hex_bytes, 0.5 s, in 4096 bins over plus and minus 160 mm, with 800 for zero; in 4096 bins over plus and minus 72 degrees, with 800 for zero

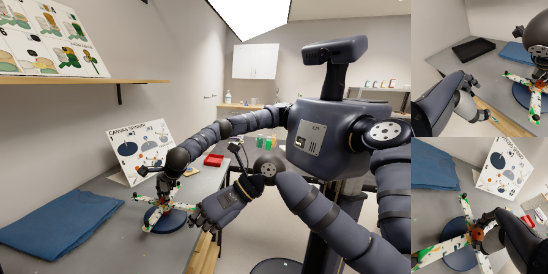R -142 422 618, 0 100 0, -49 0 87, 27, tips 16 26 124, 24 67 126, 6 70 125, -10 40 66, -22 39 60. L 3 356 433, -30 86 40, 80 0 60, 39, tips 15 -10 124, 15 -83 126, 6 -44 74, -10 -40 66, -22 -39 60. Camera 512, 1 28 96, 100 -2 0

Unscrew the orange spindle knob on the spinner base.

7EE8067F77FB7F91B9E6A8159117A07EE76B7DD7FB7827DB8018097CA80D8007D47FE7FC7FE800800800996800800800800800800800800800800800800800800800
